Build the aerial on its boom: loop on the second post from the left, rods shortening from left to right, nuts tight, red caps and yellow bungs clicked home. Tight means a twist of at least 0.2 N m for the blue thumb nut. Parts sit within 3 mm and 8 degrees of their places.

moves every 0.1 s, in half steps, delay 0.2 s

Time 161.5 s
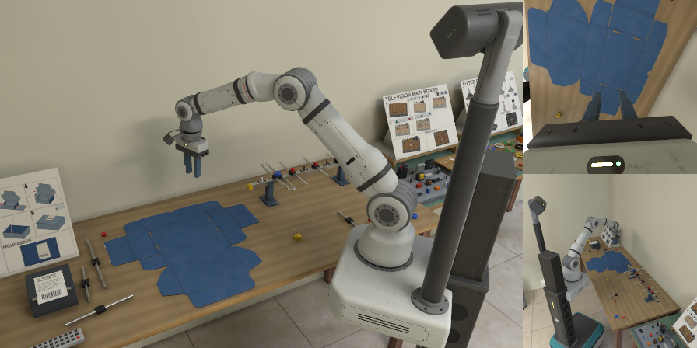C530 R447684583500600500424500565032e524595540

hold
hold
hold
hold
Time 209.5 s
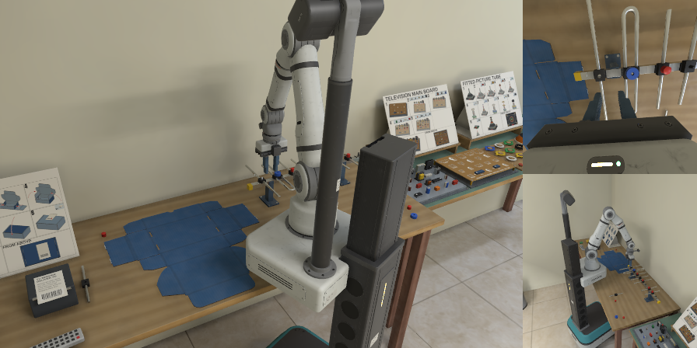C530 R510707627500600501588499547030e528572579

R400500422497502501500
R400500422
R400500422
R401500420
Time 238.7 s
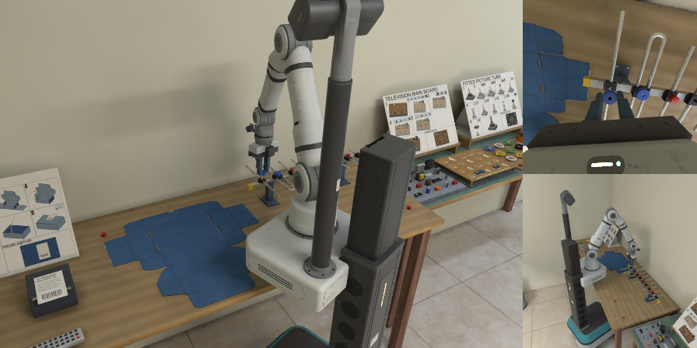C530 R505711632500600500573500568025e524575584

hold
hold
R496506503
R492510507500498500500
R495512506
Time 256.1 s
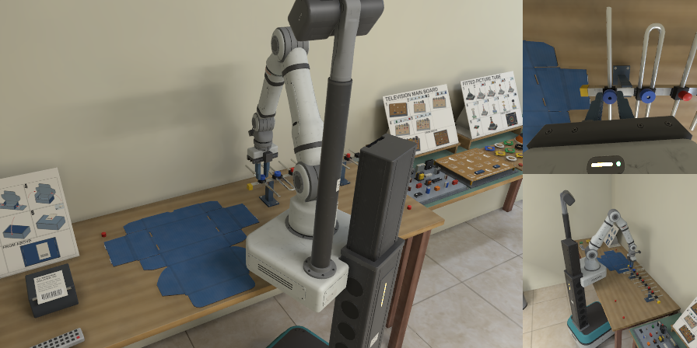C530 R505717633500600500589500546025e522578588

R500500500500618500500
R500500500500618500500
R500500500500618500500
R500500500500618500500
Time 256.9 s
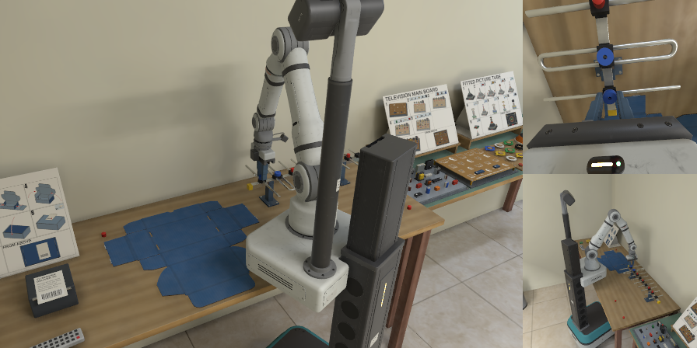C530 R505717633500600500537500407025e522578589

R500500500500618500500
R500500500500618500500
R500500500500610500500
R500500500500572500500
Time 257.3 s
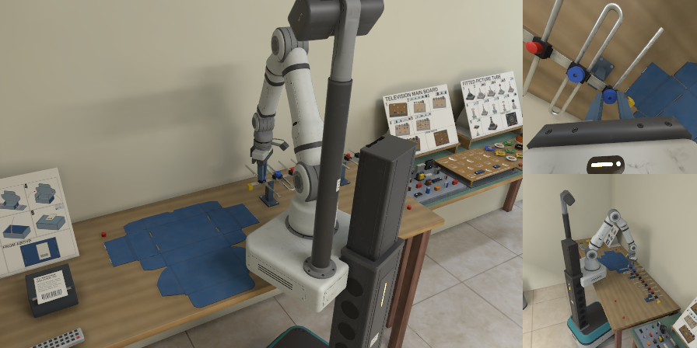C530 R505717633500600500456500410025e522578588

R500500500500530500500
hold
hold
R500500500500500500510
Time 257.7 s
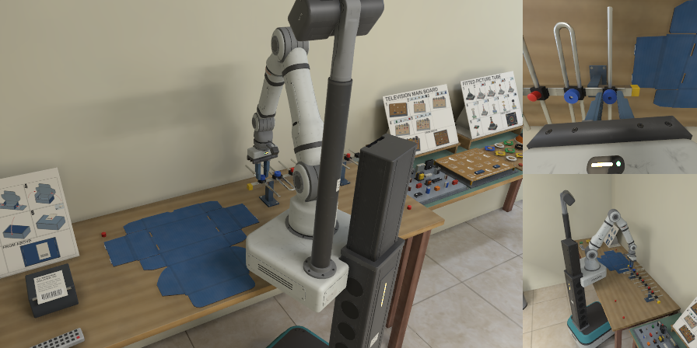C530 R505717633500600500417500444025e522578588

hold
hold
hold
R500498500500492500500
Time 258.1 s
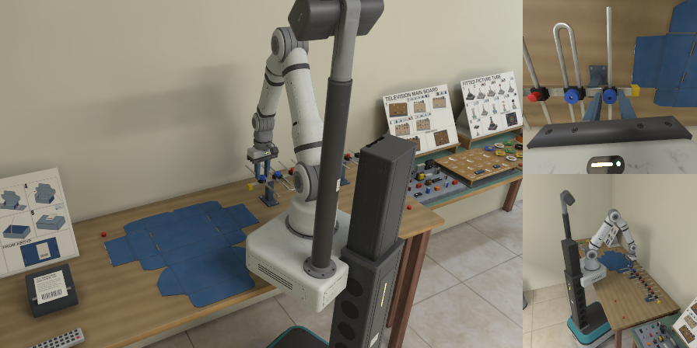C530 R505717633500600500417500445034e522578588

R500498500500454500500
R500500500500410500500
R500500500500388500500
R500500500500382500500
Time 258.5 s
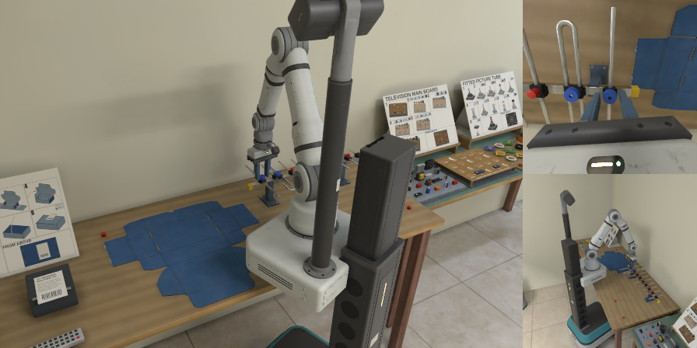C530 R505716633500600500424500435035e522578588

R500500500500382500500
R500500500500382500500
R500500500500382500500
R500500500500382500500
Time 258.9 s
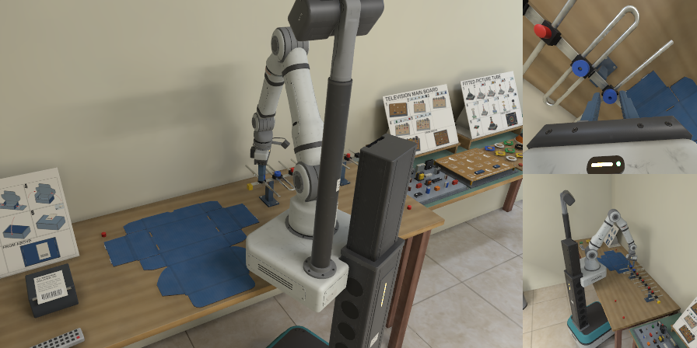C530 R504717633500600500495500400035e522578588

R500500500500382500500
R500500500500382500500
R500498500500382500500
R501498498500382500500
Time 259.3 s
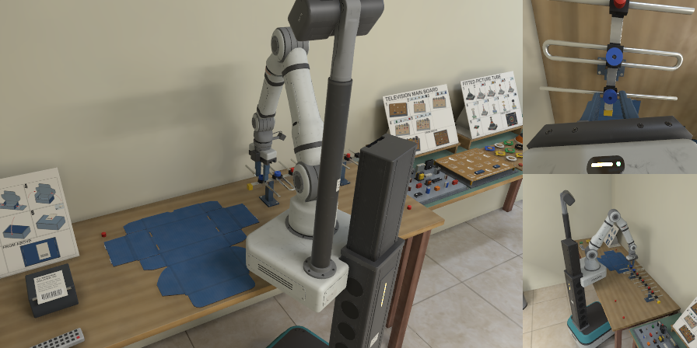C530 R504717633500600500571500429035e522578589

R501500498500382500500
R500500500500384500500
R500500500500384500500
R500500500500382500500
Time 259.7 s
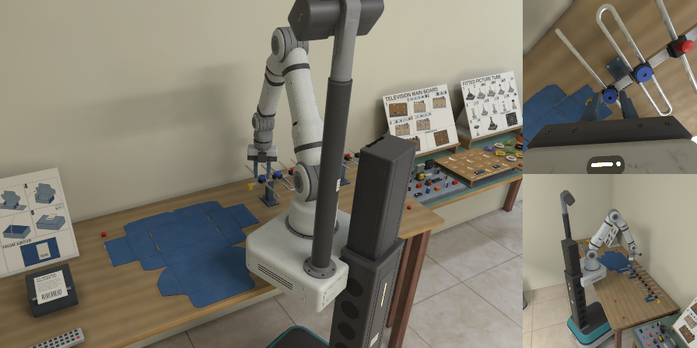C530 R504717633500600500600500505035e522578588

R500500500500382500500
R500500500500382500500
R500500500500382500500
R500500500500382500500
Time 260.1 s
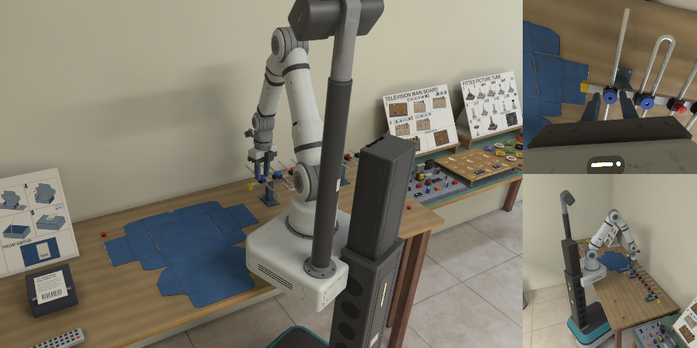C530 R504717633500600500564500577035e522578589

R500498500502382501500
R500498500502382501500
R500500500500382500500
R500500500500382500500
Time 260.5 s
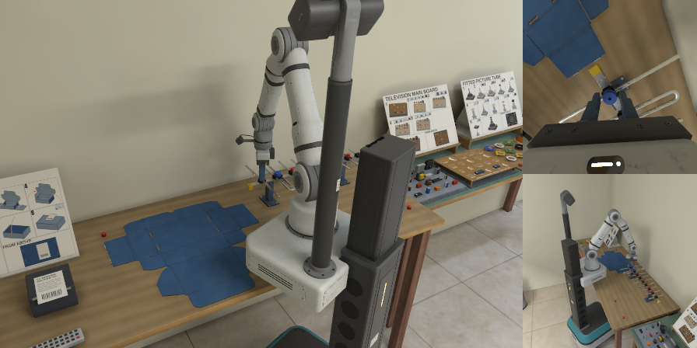C530 R504717633500600500486500599035e522578589

R500500500500382500500
R503500499502382501500
R500500500502382501500
R500500500500390500500
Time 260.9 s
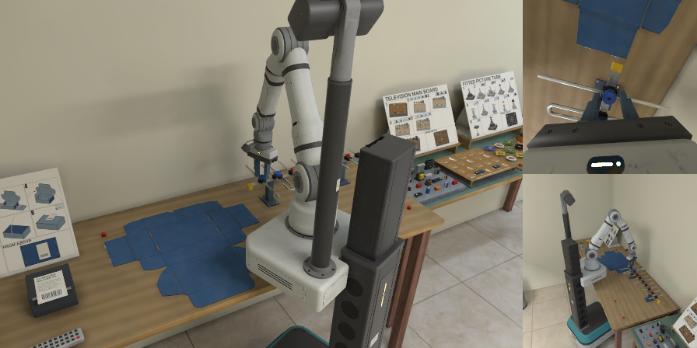C530 R504717633500600500417500556035e522578589

R500498500500428500500
hold
hold
R500500500500500500479
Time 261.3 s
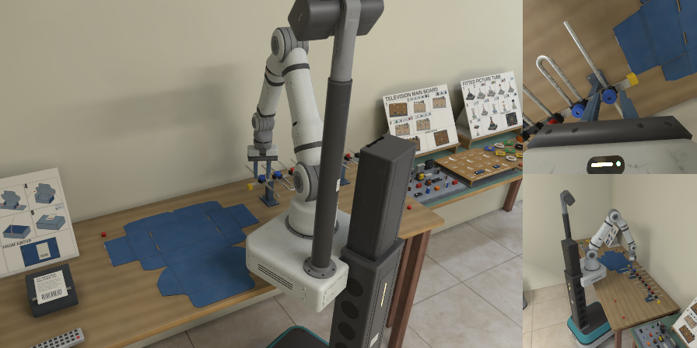C530 R504717633500600500401500487035e522578589

hold
hold
hold
hold
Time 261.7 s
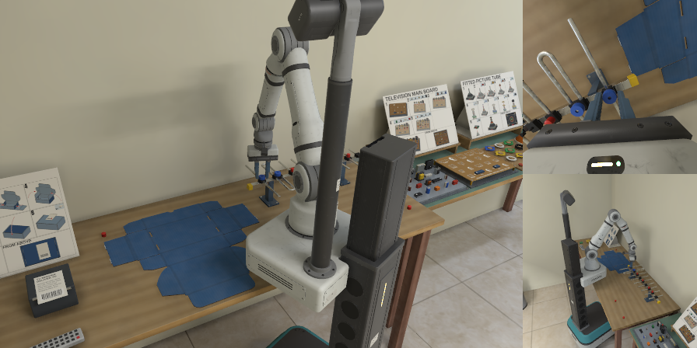C530 R505717633500600500401500485025e522578588

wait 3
R498500499
hold
hold
R498500499500546500500
R498500499500594500500
R498500499500618500500
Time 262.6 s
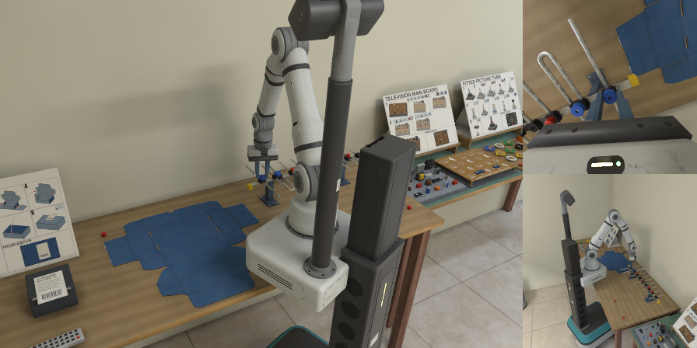C530 R505717633500600500401500487024e522578588

R498500499500618500500
R498500499500618500500
R498500499500620500500
R498500499500620500500
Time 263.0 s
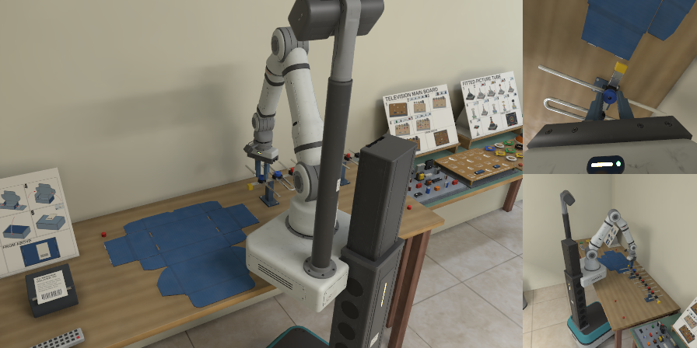C530 R505717633500600500422500562024e522578588

R498500499500620500500
R498500499500620500500
R498500499500620500500
R498500499500618500500
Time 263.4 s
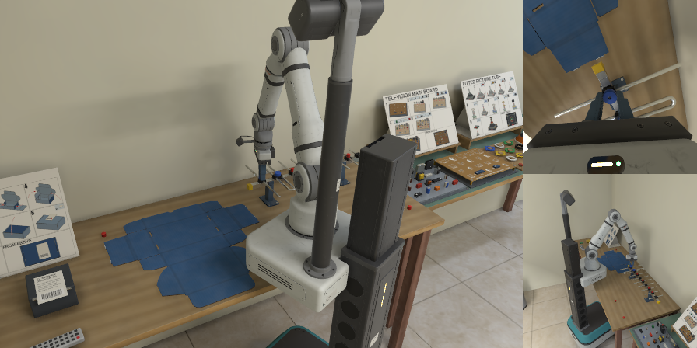C530 R505717633500600500494500600024e522578589

R498500499500618500500
R498500499500620500500
R498500499500620500500
R498500499500620500500
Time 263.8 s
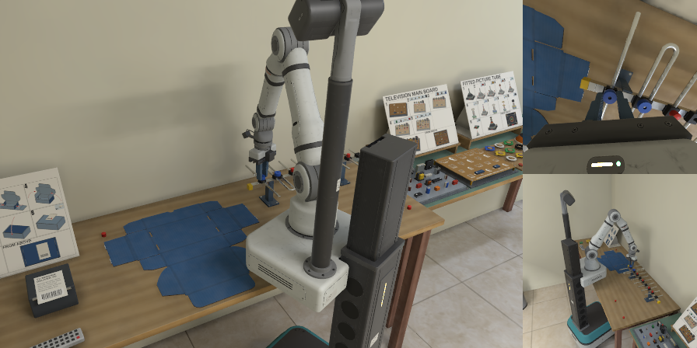C530 R505717633500600500570500572024e522578589

R498500499500620500500
R498500499500618500500
R498500499500618500500
R498500499500620500500
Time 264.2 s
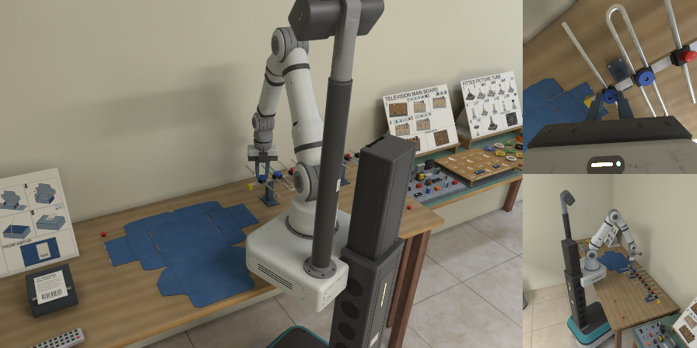C530 R505717633500600500600500496024e522578589

R498500499500620500500
R498500499500618500500
R498500499500618500500
R498500499500618500500
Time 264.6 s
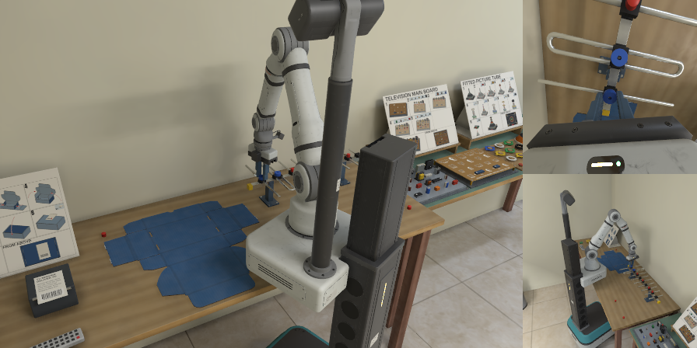C530 R505717633500600500564500423024e522578589

R498500499500620500500
R498500499500620500500
R498500499500618500500
R498500499500618500500
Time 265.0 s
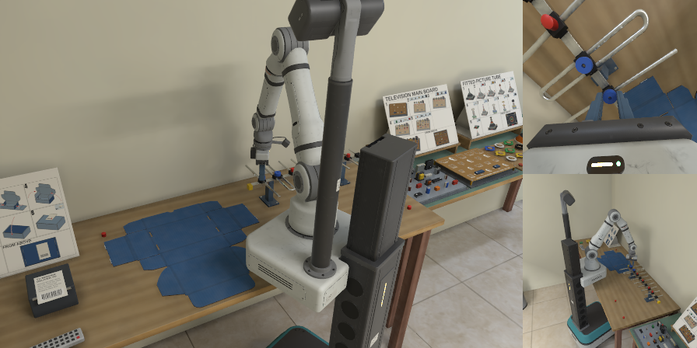C530 R505717633500600500486500401024e522578589

R498500499500612500500
R498500499500574500500
hold
hold
